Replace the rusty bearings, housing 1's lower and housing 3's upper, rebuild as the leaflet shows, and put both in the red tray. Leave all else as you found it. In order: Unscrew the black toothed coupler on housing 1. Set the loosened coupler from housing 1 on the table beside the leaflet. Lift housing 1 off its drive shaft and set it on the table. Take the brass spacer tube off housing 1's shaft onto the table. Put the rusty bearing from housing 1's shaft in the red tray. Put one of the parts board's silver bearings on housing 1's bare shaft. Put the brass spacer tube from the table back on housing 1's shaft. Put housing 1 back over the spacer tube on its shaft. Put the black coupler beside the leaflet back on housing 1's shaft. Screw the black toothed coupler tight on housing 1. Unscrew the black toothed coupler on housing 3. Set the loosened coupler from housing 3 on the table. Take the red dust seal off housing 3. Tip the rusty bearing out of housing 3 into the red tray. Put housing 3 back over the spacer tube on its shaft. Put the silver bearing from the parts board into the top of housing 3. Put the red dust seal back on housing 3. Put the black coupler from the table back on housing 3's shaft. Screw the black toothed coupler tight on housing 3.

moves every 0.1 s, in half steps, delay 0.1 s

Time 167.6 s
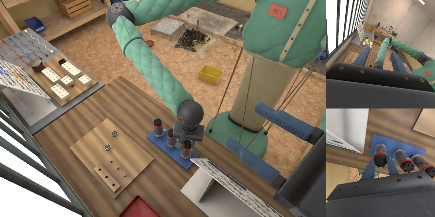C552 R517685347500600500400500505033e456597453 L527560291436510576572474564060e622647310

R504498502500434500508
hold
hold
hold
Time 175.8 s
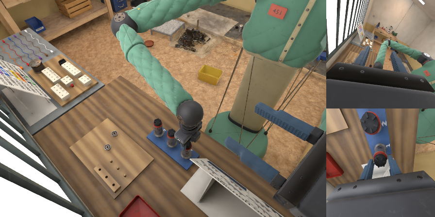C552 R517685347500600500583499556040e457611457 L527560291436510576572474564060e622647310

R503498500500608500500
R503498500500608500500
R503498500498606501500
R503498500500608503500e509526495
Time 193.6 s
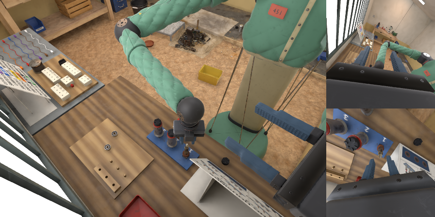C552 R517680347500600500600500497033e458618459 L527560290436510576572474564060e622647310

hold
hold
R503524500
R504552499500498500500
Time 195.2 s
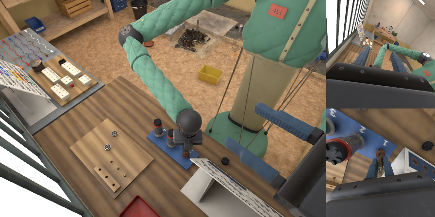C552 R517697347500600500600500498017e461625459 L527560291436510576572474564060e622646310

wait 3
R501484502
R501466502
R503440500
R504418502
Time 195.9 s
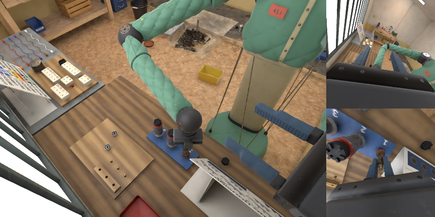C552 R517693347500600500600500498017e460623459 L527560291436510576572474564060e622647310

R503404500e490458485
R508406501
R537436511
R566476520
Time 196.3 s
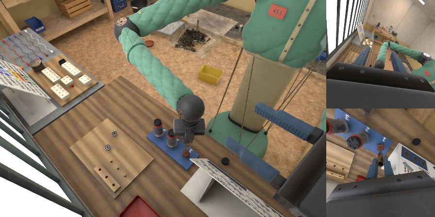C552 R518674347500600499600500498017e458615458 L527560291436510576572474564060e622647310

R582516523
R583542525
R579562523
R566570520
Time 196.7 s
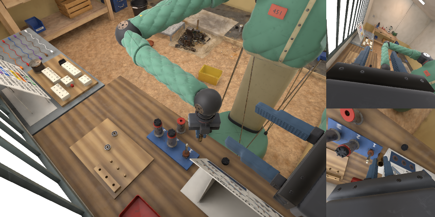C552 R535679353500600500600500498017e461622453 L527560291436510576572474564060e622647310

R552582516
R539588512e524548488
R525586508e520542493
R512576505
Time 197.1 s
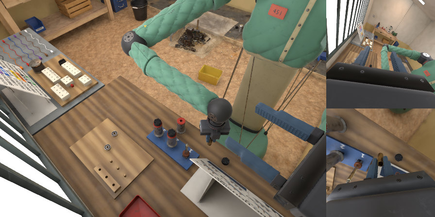C552 R544695355500600500600500498017e465630452 L527560290436510576572474564060e622647310

R505554503
R501532502
R500516500
R501508502
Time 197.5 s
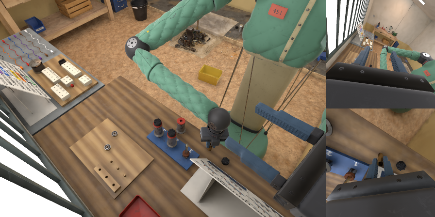C552 R546709356500600500600500498017e467636452 L527560291436510576572474564060e622646310

hold
hold
R501498502
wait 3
R501498502500500500516
hold
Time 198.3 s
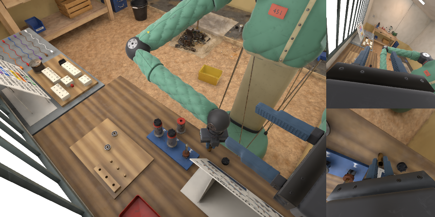C552 R546710356500600500600500498017e467637453 L527560290436510576572474564060e622646310

hold
hold
R501482502
R503456500
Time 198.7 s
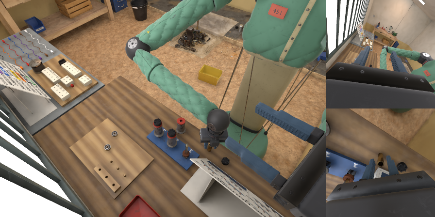C552 R546710356500600500600500498033e467636453 L527560290436510576572474564060e622647310

R490430498495514507513
R468412490488540517500
R450410484481560524500
R439420480472568526500e488476505
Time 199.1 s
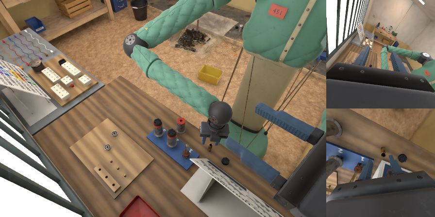C552 R541694354491599495597507478046e464631453 L527560291436510576572474564060e622647310

R431426479465570524500
R424428477460572523500
R425444479461564519500
R428464479465552514500
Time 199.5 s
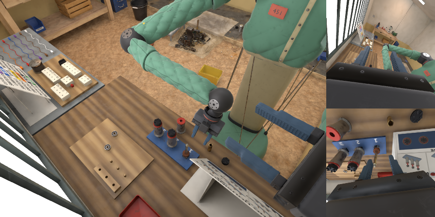C552 R525679349468592479570509429046e462628457 L527560291436510576572474564060e622647310

R448488484475536510500
R478510492487516506500
R496516498
R501512502
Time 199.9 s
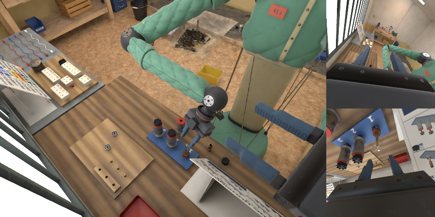C552 R516678346458587473553500415046e462630460 L527560291436510576572474564060e622647310

R504504502
hold
hold
hold
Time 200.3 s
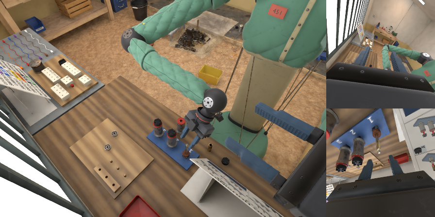C552 R516679346458586473553500415046e463631460 L527560291436510576572474564060e622647310

R503524500e505506493
R501554502
R501580502
R501590502500500500500
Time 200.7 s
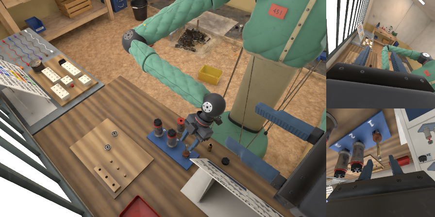C552 R516690346458587473553500415046e464635461 L527560291436510576572474564060e622647310

R503584500
R503562500e513524497
R503542503500500500500
R501522502
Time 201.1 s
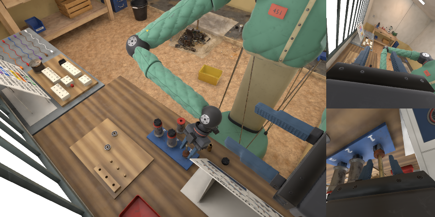C552 R516705346458587474553500415046e467641462 L527560291436510576572474564060e622646310

R504510502
hold
hold
R501496502500500500460
R501496502500500500460
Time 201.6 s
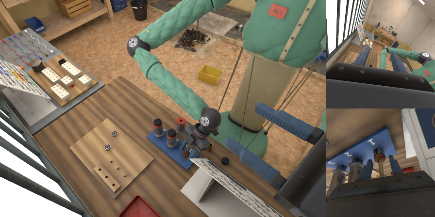C552 R516707346458587474553500415046e467641462 L527560291436510576572474564060e622646310

R501496502500500500460
R501498502500500500469
R503496500
R503484500
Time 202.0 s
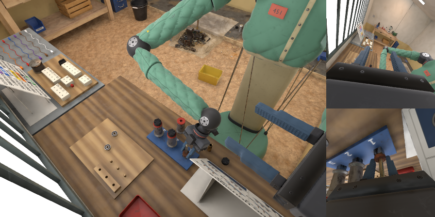C552 R516706346458587474553500415030e467641462 L527560291436510576572474564060e622646310

R503466500
R501444502
R501424502
R503410500e486462483
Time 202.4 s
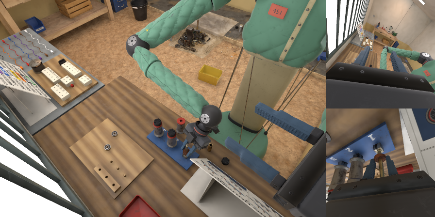C552 R516698346458587474553500415030e465638462 L527560291436510576572474564060e622646310

R503412500
R502424499
R503446500
R503470500
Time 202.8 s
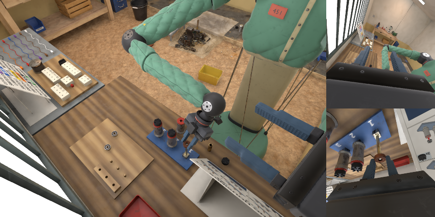C552 R516681346458587474553500415030e463631460 L527560291436510576572474564060e622647310

hold
R501496502
hold
R502496499
R492492491498496501500
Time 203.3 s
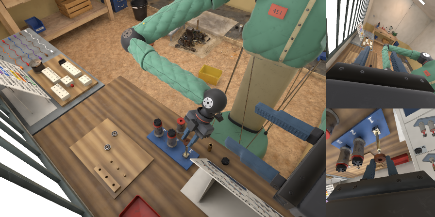C552 R516679346458587474553500415030e462630460 L527560291436510576572474564060e622647310

R481490477498488501500
R460496455500474500500
R439506433500462500500e488470502
R428512422500452500500
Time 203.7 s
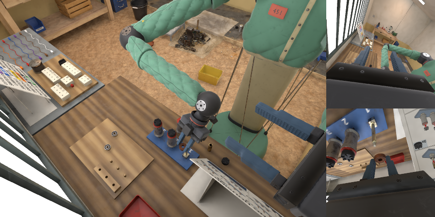C552 R507679337463587467567501426030e460626461 L527560291436510576572474564060e622647310

R429516421500444500500
R429518421497438500500
R433520423497436500500e495478491
R434520427498436501500e498476476
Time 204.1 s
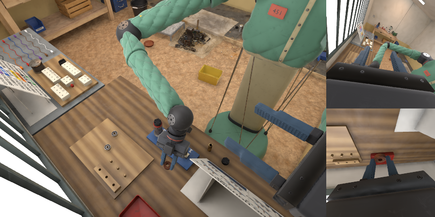C552 R492684319481587454592500462030e458620462 L527560291436510576572474564060e622647310

R437518427500436500500
R441520432499440498500e507482452
R444518435497444500500e511484441
R443520438498448501500
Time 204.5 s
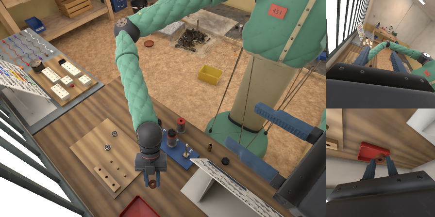C552 R480689306500587451600500501030e458616457 L527560291436510576572474564060e622647310

R441526435498450501500
R442534439500454500500
R451546450500462500500
R467546463498472501500
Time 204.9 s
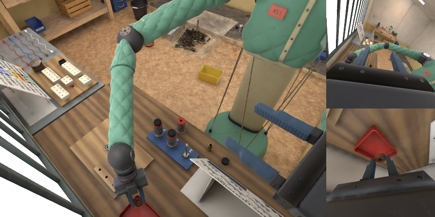C552 R465698291520587455592499539030e465620440 L527560291436510576572474564060e622647310

R486536483498486501500
R499524498
R504510505
R503502503
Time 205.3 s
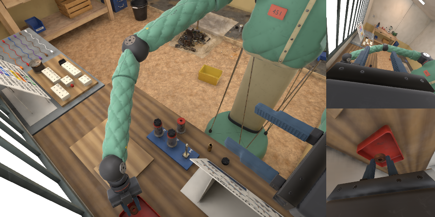C552 R463704288522587455589500545030e468624436 L527560291436510576572474564060e622647310

hold
R503498500
hold
hold
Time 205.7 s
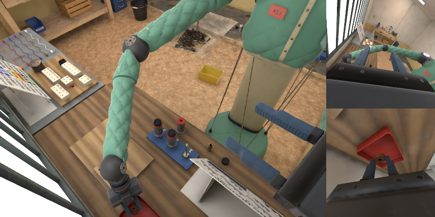C552 R463705288522587455589500545030e469624436 L527560291436510576572474564060e622647310

R500518500
R497538497
R499542498
R500530500
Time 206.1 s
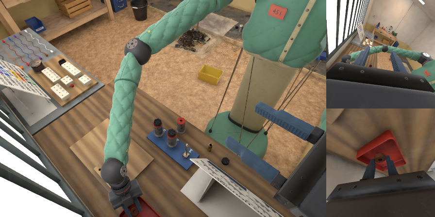C552 R463712288523587456589500545030e471628434 L527560291436510576572474564060e622647310

R501520502
R504510502
R503502503
hold
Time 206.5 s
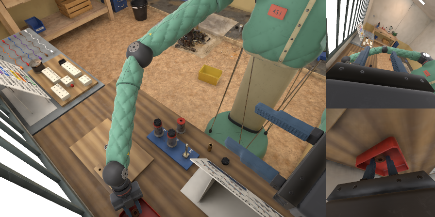C552 R463715288522587455589500545030e472630433 L527560291436510576572474564060e622647310

hold
hold
R501496502500498500516
hold
hold
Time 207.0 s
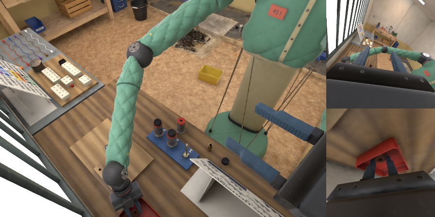C552 R463715288523587456589500546030e472630433 L527560291436510576572474564060e622647310

hold
hold
hold
R503490500
R503478500
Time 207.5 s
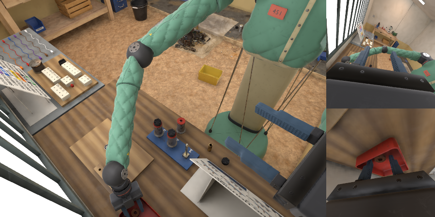C552 R463715288523587456589500546046e472630433 L527560291436510576572474564060e622647310

R501464502
R501450502
R494442518500510500500
R476440549500528500500
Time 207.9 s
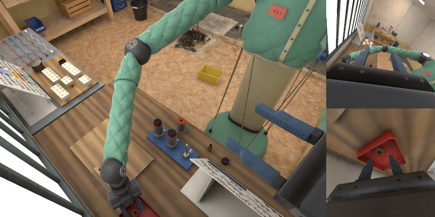C552 R462706289522587455590500543046e469625437 L527560290436510576572474564060e622647310

R457450580500544500500
R449464595500556500500
R447478599500562500500
R446486597500566500500
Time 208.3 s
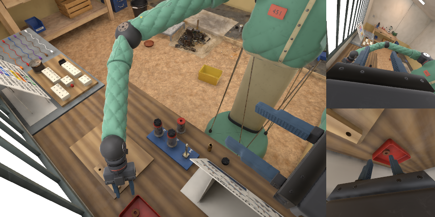C552 R453699305505587450599500511046e460618453 L527559291436510576572474564060e622647310

R447490596500568500500
R447492599500572500500e489494561
R446494604500574500500e492498556
R448494606500572500500e495504551
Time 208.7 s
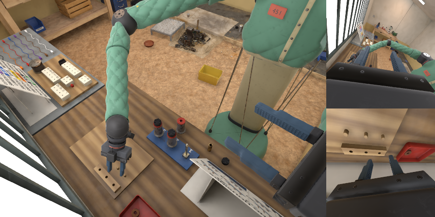C552 R439697329477586455589500454046e454613476 L527559291436510576572474564060e622646310

R447498609502570499500e498510548
R446502607502566499500e500510541
R451510601500558500500e503512534
R459524589501548502500e505518527
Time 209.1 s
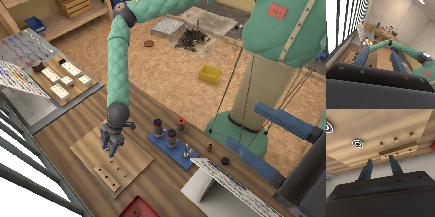C552 R427698352459586471557500418046e453614490 L527559291436510576572474564060e622646310

R473532564501532502500e505520509
R487530531500516500500
R499522508502506499500
R504512499
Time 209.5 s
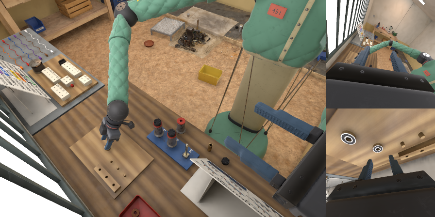C552 R423705361455587478543500410046e454616493 L527560291436510576572474564060e622647310

R503504500
hold
hold
hold
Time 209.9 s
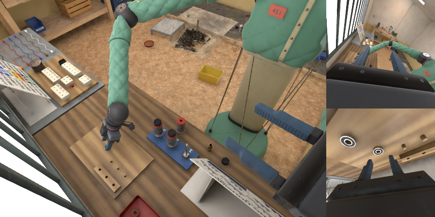C552 R422706361455587479543500410046e454617493 L527560291436510576572474564060e622647310

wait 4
R504496499
hold
hold
hold
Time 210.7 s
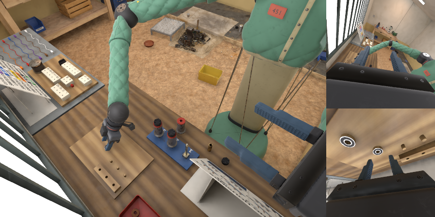C552 R423706360455587479543500410046e454617493 L527560291436510576572474564060e622647310

R497508503498500501500
R493522504
R497528503
R501526502
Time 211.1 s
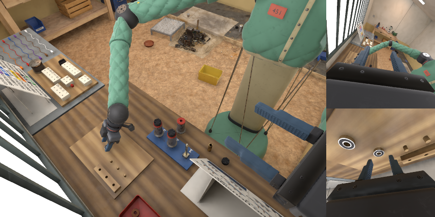C552 R421710361455586478543500410046e455618493 L527560291436510576572474564060e622647310

R501516502
R503508500
R503502500
hold
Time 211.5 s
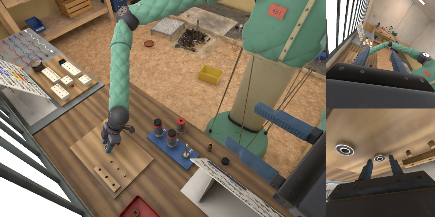C552 R421714361455586478543500410046e455620492 L527560291436510576572474564060e622647310

hold
R503496500500500500460
R503496500500500500460
R503496500500500500460
R503496500500500500469
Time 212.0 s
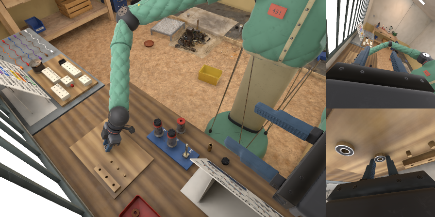C552 R421714361455586478543500410030e455620492 L527560291436510576572474564060e622647310

R503494500
R504478502
R504458502
R503444500e495482491
R503442500e494480489
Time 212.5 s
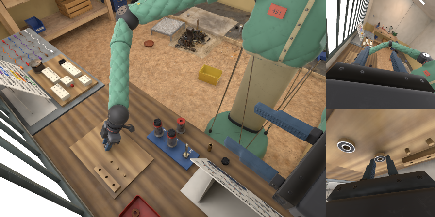C552 R422709361455587478543500410030e454617493 L527560291436510576572474564060e622647310

R503460500
hold
hold
hold
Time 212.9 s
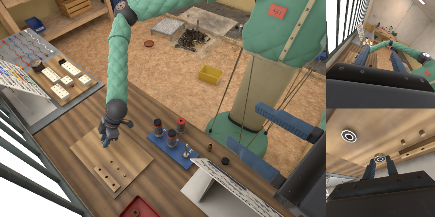C552 R421702361455587478543500410030e454615494 L527560291436510576572474564060e622647310

R517492499
R535484495
R559476493501498502500
R582468489
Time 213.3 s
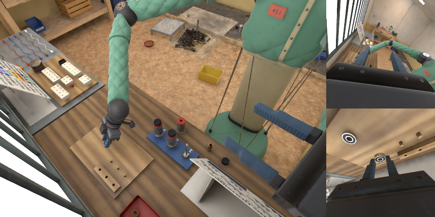C552 R426701360455586478544500410030e454615494 L527560291436510576572474564060e622647310

R594464485500498500500e500500474
R597464485500496500500
R597466485
R599466485502496499500
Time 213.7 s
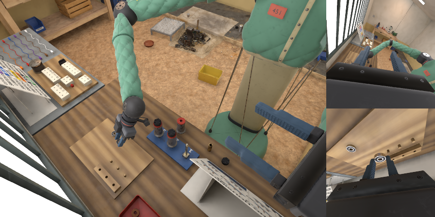C552 R443695358455586477546500411030e454614492 L527560291436510576572474564060e622647310

R599464485
R598462484500496500500e503506456
R601462484e502502452
R598464486500496500500e503504451
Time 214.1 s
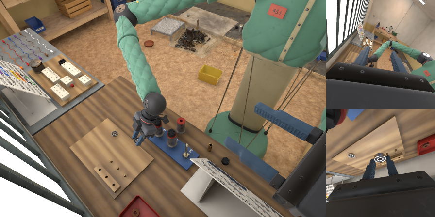C552 R465688354456586476548500412030e454615487 L527560291436510576572474564060e622647310

R599466485500496500500e505506446
R597466485500496500500
R602464482
R599468485502496499500
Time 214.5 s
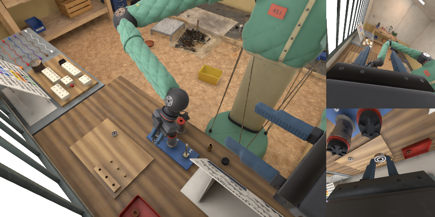C552 R486680351456586474550500414030e455616477 L527559291436510576572474564060e622646310

R604472484
R601478484500498500500e517512426
R585496487
R568512491500498500500
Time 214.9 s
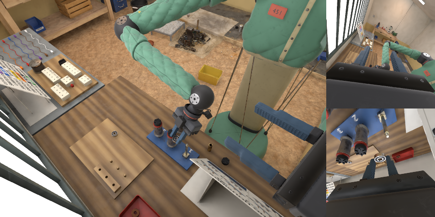C552 R509675347457586474552500415030e458619461 L527560291436510576572474564060e622646310

R539522496
R513520500
R501514502
R501506502
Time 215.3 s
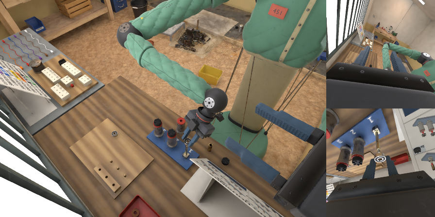C552 R516680346457587474553500415030e460623458 L527560290436510576572474564060e622647310

hold
hold
hold
R501508502
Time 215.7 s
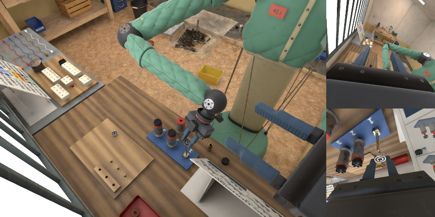C552 R516680346458587474553500415030e460623458 L527560291436510576572474564060e622647310

R500518500
R500524500
R503528500
R504536502
